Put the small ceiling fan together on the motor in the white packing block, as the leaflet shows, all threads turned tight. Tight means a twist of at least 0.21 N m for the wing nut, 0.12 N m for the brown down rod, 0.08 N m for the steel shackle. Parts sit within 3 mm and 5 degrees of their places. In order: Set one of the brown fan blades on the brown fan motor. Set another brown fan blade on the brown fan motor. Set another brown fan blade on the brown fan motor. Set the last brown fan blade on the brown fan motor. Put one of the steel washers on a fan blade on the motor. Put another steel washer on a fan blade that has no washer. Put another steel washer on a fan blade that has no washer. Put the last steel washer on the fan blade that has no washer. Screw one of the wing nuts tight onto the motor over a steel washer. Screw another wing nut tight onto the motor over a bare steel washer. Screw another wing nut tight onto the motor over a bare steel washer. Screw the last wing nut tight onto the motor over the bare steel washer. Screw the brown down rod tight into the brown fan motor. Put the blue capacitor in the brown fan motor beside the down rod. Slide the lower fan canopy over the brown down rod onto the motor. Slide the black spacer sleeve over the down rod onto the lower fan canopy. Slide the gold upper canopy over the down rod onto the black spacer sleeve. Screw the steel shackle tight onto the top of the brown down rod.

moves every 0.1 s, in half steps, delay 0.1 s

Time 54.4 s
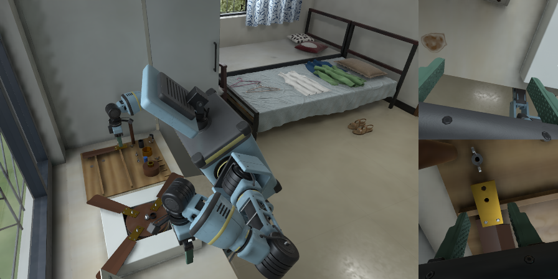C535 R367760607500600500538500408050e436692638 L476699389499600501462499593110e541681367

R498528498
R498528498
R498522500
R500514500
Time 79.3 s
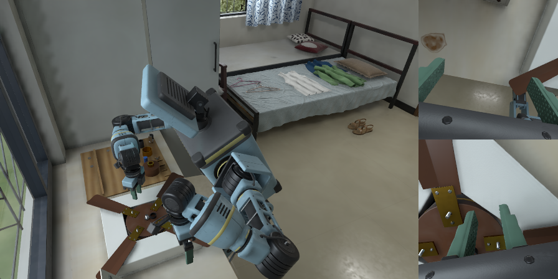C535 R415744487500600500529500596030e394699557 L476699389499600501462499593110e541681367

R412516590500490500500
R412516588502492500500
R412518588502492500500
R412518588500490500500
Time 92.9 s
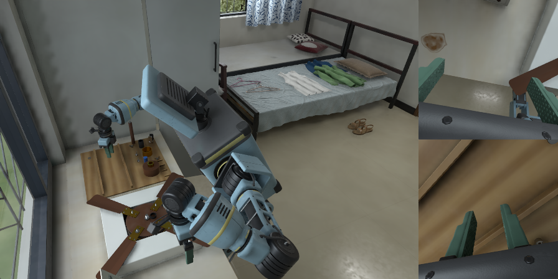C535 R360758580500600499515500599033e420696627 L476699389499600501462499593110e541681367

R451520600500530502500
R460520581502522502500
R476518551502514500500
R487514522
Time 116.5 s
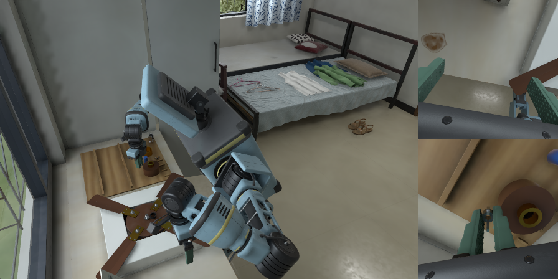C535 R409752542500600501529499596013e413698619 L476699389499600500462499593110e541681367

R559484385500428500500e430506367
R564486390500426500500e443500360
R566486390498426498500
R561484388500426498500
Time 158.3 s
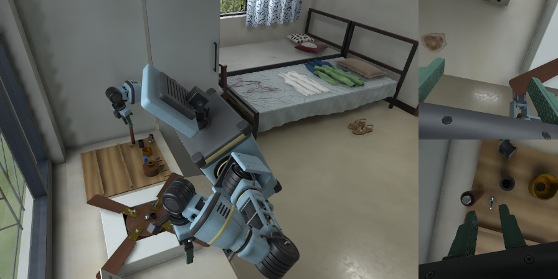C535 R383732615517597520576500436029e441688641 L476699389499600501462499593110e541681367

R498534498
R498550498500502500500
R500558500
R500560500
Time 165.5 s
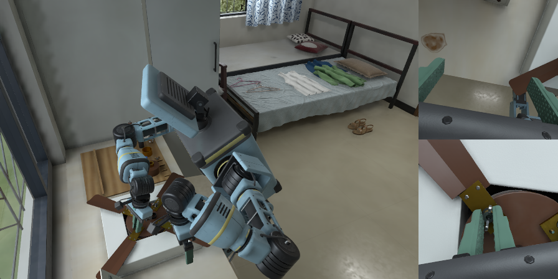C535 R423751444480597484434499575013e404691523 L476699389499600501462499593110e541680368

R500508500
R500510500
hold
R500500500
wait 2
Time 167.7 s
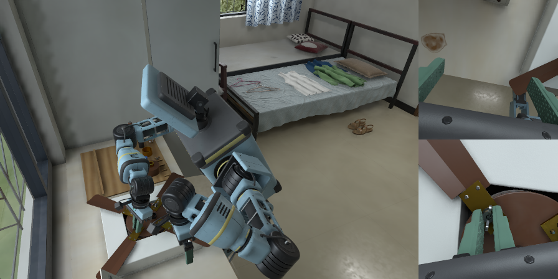C535 R423751444481597483434500575013e404692523 L476699389499600501462499593110e541680368

R502500502
hold
R502502500
hold
R502502500
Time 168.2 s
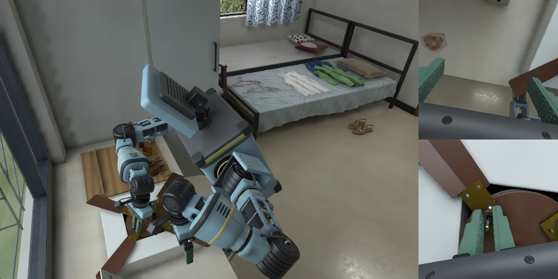C535 R423750444480597483434499575013e404691523 L476699389499600501462499593110e541680368

R502504500
R502506500
R502506500
R502504500
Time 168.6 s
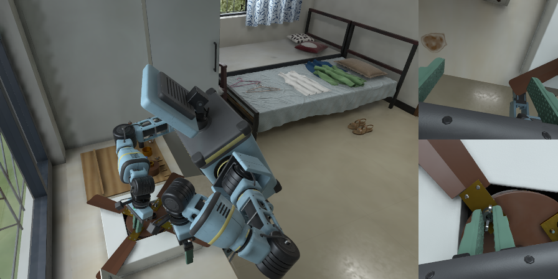C535 R423751444480597483434499575013e404691523 L476699389499600501462499593110e541680368

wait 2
R502504500
R502506500
R502510500
R502512500
hold
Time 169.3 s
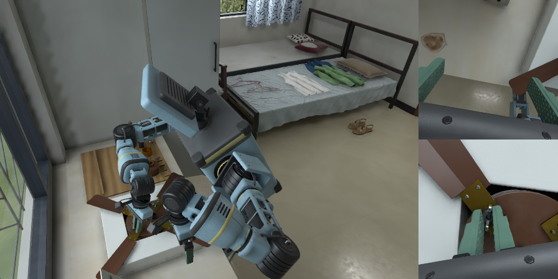C535 R423751444480597483434499575013e404692523 L476699389499600501462499593110e541680368

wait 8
R502514500
R502516500
R502520500
R502522500
hold
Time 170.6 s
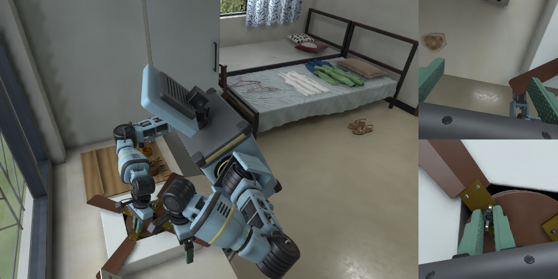C535 R423752444480596483434499575014e404692523 L476699389499600501462499593110e541680368

hold
R500516500500544500500
R498516500500588500500
R498516500500606500500
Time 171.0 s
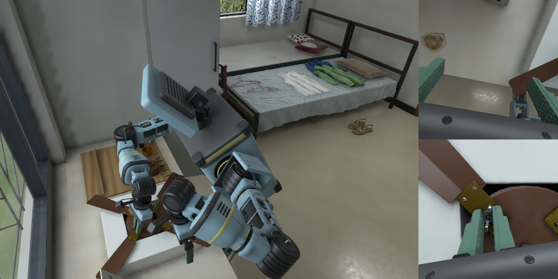C535 R423752444477596488452500588013e405693522 L476699389499600500462499593110e541680368

R500514500498608500500e530514460
R500514500498608500500e529514464
R500514500498600500525e527518469
R500514498498562500500
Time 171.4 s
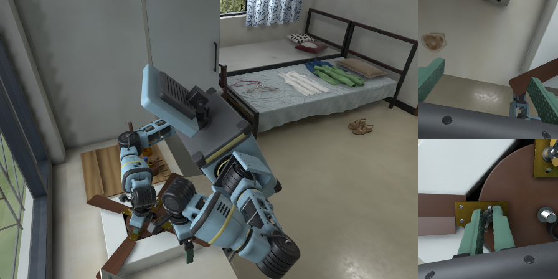C535 R423752444475597508529499596013e412695513 L476699389499600500462499593110e541680368

R498512498
R500508502500504500500
R501506506498502498500
R501500504494500487500
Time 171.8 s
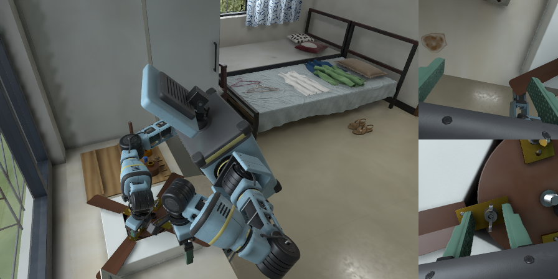C535 R423753444477597512546500589037e414696510 L476699389499600501462499593110e541680368

R502494502488500474500
R502490500482500469500
R502492500484500471500
R502496500490500482500
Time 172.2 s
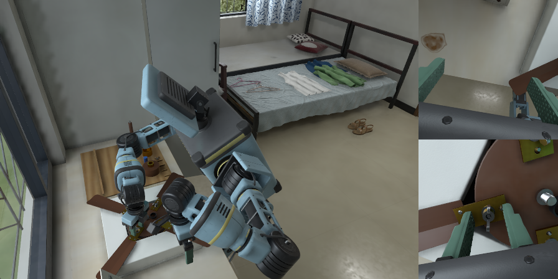C535 R424752444495600502546500589038e409699517 L476699389499600501462499593110e541680368

hold
hold
R498500500500500500500
R498498500
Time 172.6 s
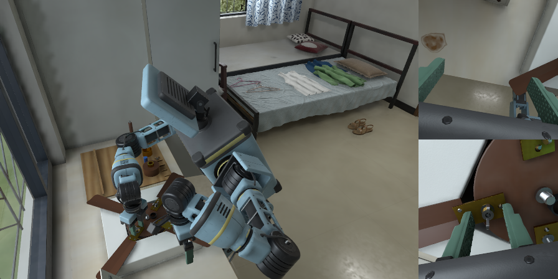C535 R424752444500600500546500589038e408701519 L476699389499600501462499593110e541680368

R501494492
R506492485
R512494475502500500500
R516498470
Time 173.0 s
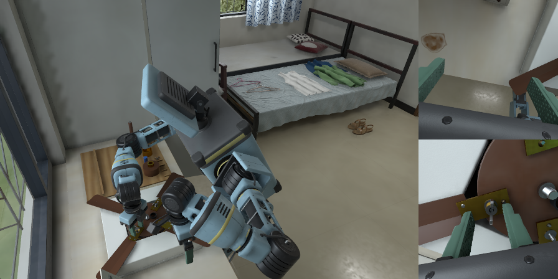C535 R425750442500600500546500589038e409700518 L476699389499600501462499593110e541680368

R509500469
R496500471
R481500477
R470500484
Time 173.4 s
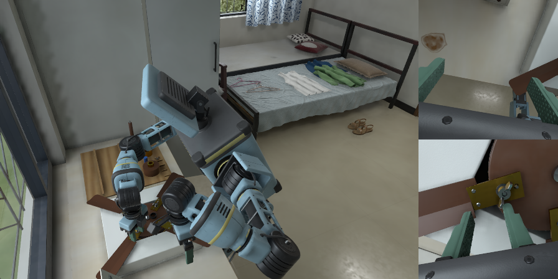C535 R425750436500600501546499589039e413699512 L476699389499600501462499593110e541680368

R462500495
R462500509
R465500521
R472502528
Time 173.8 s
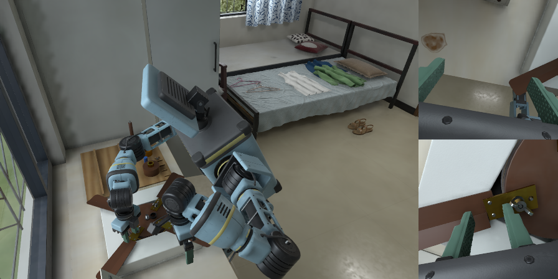C535 R418750436501600500546499589038e413699511 L476699389499600501462499593110e541680368

R487502533e475498531
R501500533
R514500526
R525502520
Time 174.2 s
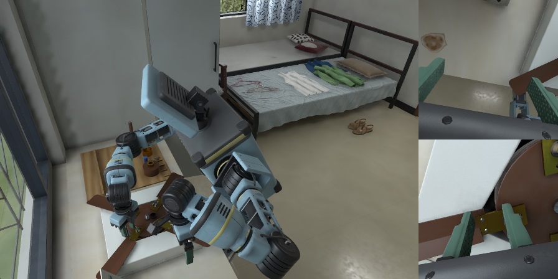C535 R416750442500600500546500589038e408699518 L476699389499600501462499593110e541680368

R535502507
R539500496
R539500483
R534500473
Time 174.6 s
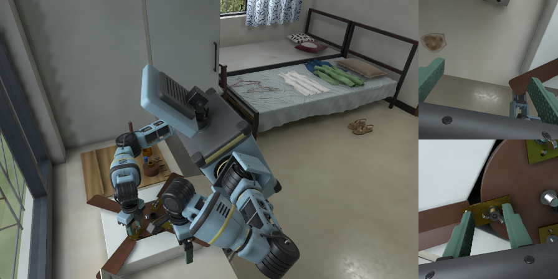C535 R423750443500600500546500589038e408700518 L476699389499600501462499593110e541680368

R517500468
R503500466
R488500472
R477500478
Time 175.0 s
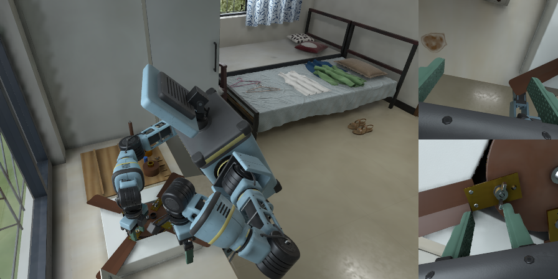C535 R426750436500600501546499589039e413699512 L476699389499600501462499593110e541680368

R465500489
R462500500
R462500515
R466500525
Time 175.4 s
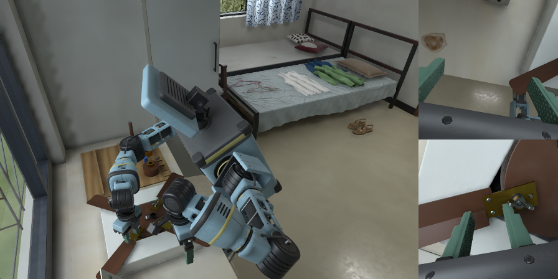C535 R419750435501600500546499589038e414699511 L476699389499600501462499593110e541680368

R479500531e475496531
R495502534
R510500530
R521502523
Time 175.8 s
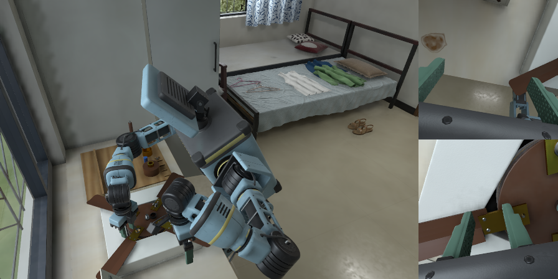C535 R416750441500600500546500589037e409699517 L476699389499600501462499593110e541680368

R531502513
R536502501
R538500487
R538500477
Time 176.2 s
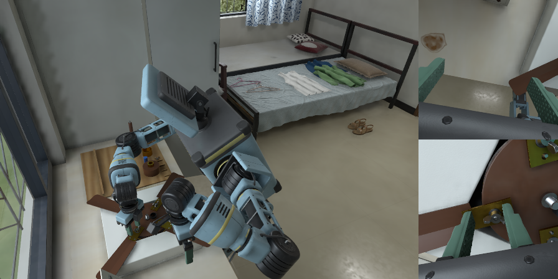C535 R422751443500600500546500589038e408700519 L476699389499600501462499593110e541680368

R527500469
R511500467
R494500469
R481500475
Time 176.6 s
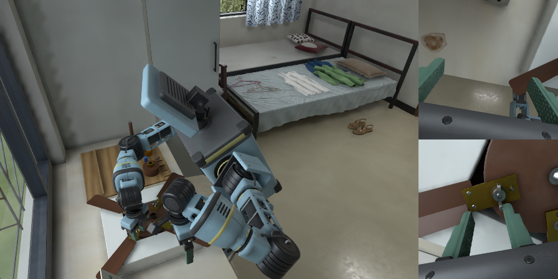C535 R426751437500600501546499589039e412700513 L476699389499600501462499593110e541680368

R470500484
R462500495
R462500509
R465500519
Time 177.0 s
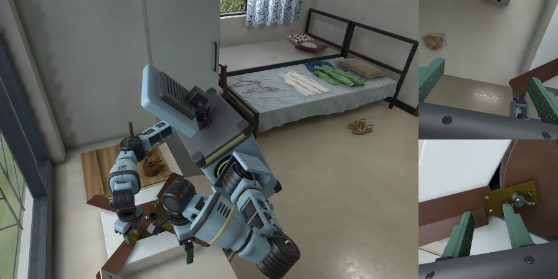C535 R420751434501600501546499589038e414699510 L476699389499600501462499593110e541680368

R472500528e475496531
R485500532
R501500533
R516500529
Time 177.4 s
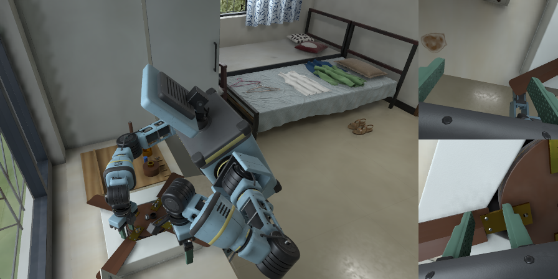C535 R415751440500600500546500589037e410699516 L476699389499600501462499593110e541680368

R525502520
R535502507
R539502494
R539500483
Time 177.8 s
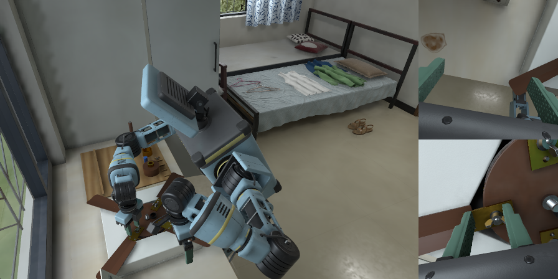C535 R421751444500600500546500589038e408700519 L476699389499600501462499593110e541680368

R532500474
R519500468
R503500466
R488500470
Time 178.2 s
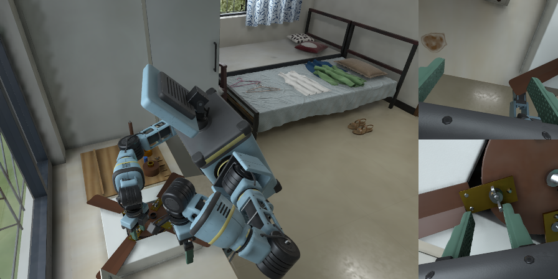C535 R426751438500600501546499589039e412700514 L476699389499600501462499593110e541680368

R475500478
R467500489
R461500502
R462500515
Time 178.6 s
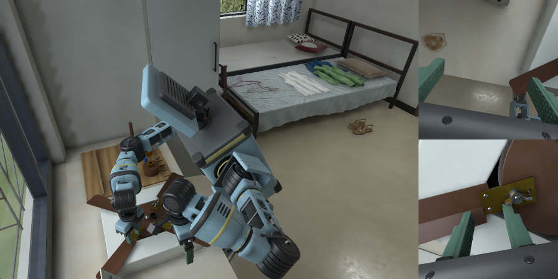C535 R421751434501600501546499589039e414699510 L476699389499600501462499593110e541680368

R466500525e476492527
R478498529e476494529
R487492518
R497484506500500500490
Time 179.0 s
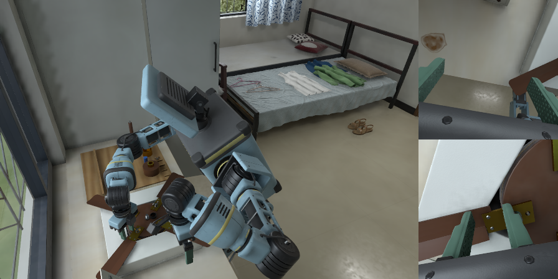C535 R415751439500600500546500589038e410698515 L476699389499600501462499593110e541680368

R512480504
R523482511500500500488
R537492522
R544502529500500500496
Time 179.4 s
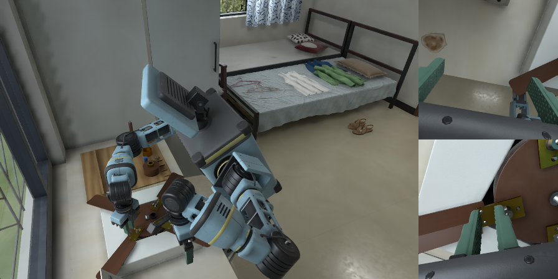C535 R418747441500600500546500589018e409697517 L476699389499600501462499593110e541680368

R532514519
R511518506
R502514500
hold
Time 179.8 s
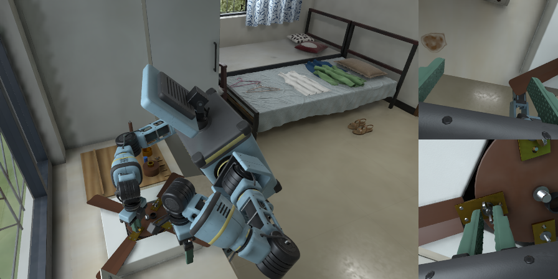C535 R424749444500600500546500589014e408700519 L476699389499600501462499593110e541680368

hold
R500500500500500500486
hold
hold
hold
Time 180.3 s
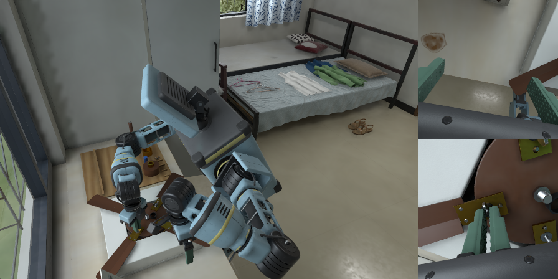C535 R424750444500600500546500589003e408700519 L476699389499600501462499593110e541680368

hold
hold
R500500500500538500500
R500500500500578500500e500502500
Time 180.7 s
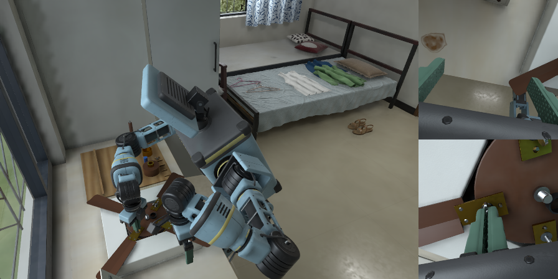C535 R424750444500600500549500587003e408700519 L476699389499600501462499593110e541680368

R500500500500592500500
R500500500500592502500
R500498500498592502500
R500498500498592502500
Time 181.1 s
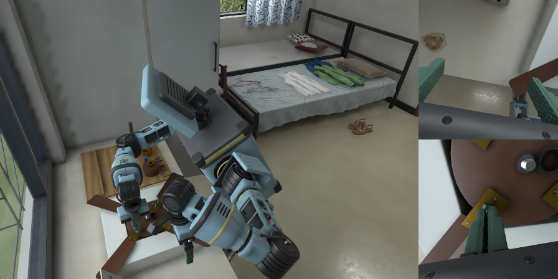C535 R424750444500600500593500536003e408701519 L476699389499600501462499593110e541680368

R500498500498592500500e502506498
R500498500498590500500
R500498500498592500500
R500498500498592500500
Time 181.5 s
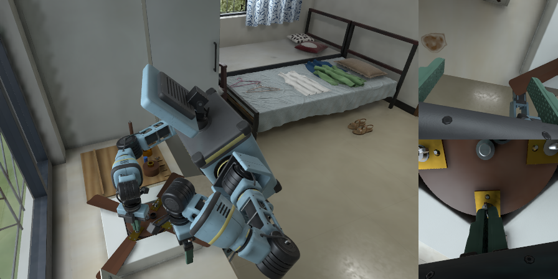C535 R424750444500600500595500468003e408703519 L476699389499600501462499593110e541680368

R500498500498592502500e500506500
R500498500498590502500
R500498500498582502500
R500498498498568502500
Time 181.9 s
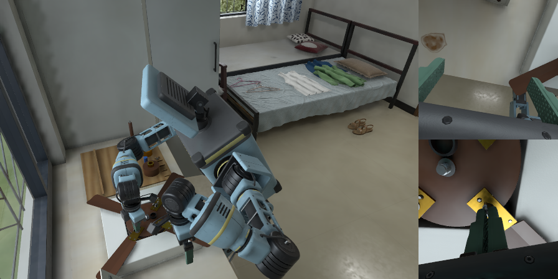C535 R423750444501600500554500416003e409706519 L476699389499600501462499593110e541680368

R500498498500552502500
R500498498500538502500
R500498498498526502500e498492502
R500498500498516502500
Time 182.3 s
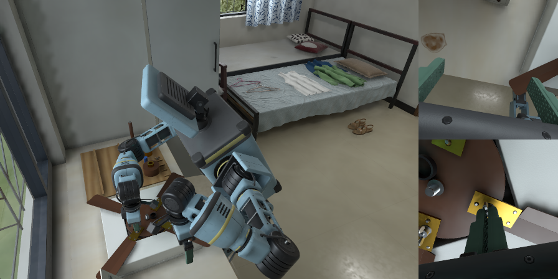C535 R423750444500600500521500402003e410708518 L476699389499600501462499593110e541680368

R500498500500508500500
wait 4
R500496498
hold
hold
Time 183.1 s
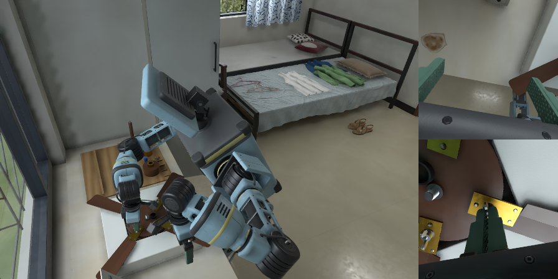C535 R423750444500600500516500401003e409707519 L476699389499600501462499593110e541680368

R500496498498516500500e498494502
R500496498498530500500
R500496498498534502500
R500496498500532502500
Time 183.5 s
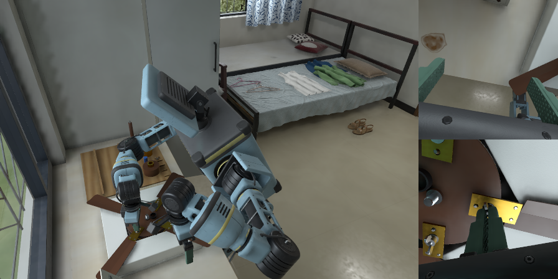C535 R423750444500600500502500400003e409706519 L476699389499600501462499593110e541680368

R500496498500526500500
R500496498498518500500
R500496498498510500500
R500496498500506500500
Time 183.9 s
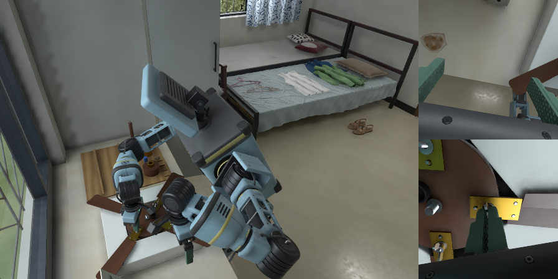C535 R423750444500600500487500401003e410707519 L476699389499600501462499593110e541680368

hold
hold
R500500500500500500500
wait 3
R500500500500500500523
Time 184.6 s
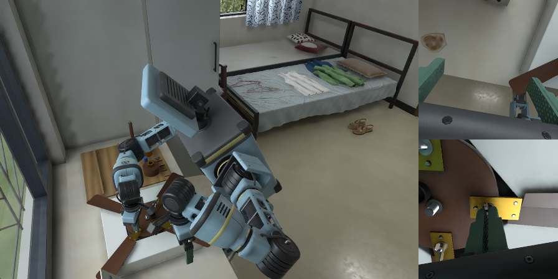C535 R423750444500600500486500401003e410707519 L476699389499600501462499593110e541680368

hold
hold
R500500500
R500494500
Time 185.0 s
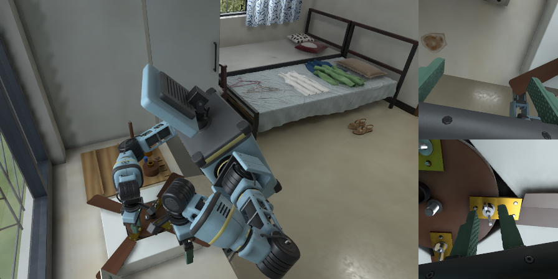C535 R423750444500600500486500401026e410707519 L476699389499600501462499593110e541680368

R500480502e491474505
R500466514500494500500e482460514
R496456540500478500500e471456532
R494458568500462500500e459458559
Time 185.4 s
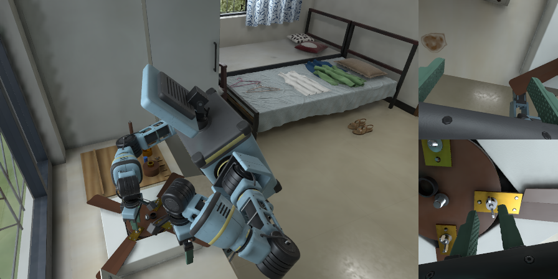C535 R424745447500600500490500400026e408703520 L476699389499600501462499593110e541680368

R492470596500446498500e453472584
R489486616502434498504e453482602
R488498622502428498500e460490611
R490506624502428498503
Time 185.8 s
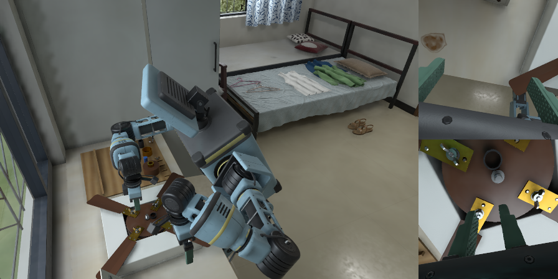C535 R421739468499600499532500405030e398696537 L476700389499600501462499593110e541680368

R490510624502428498500
R490512622502428498500
R490512622502428498500
R488512624502428498504
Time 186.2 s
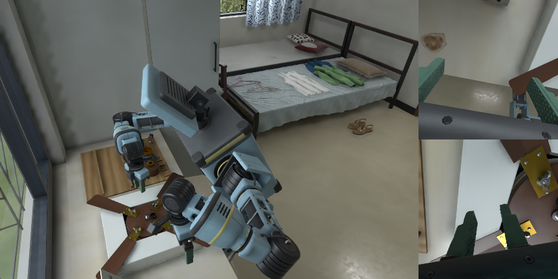C535 R419741495500600499577500436032e393697563 L476699389499600501462499593110e541680368

R486514623502426498500e521500634
R483514621500426498503e535496638
R471512615500428498500e547494634
R462512612502428498500
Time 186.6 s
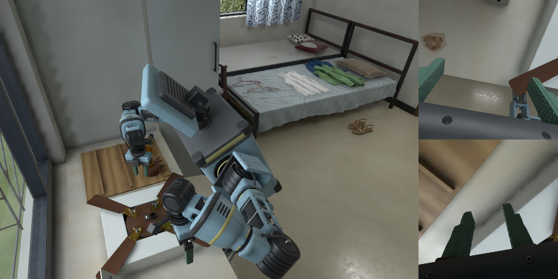C535 R416744521500600499599500485039e398698592 L476699389499600501462499593110e542680368

R456512607502430498500
R458512607500432500500
R466512610500434500500
R475514614500436500500
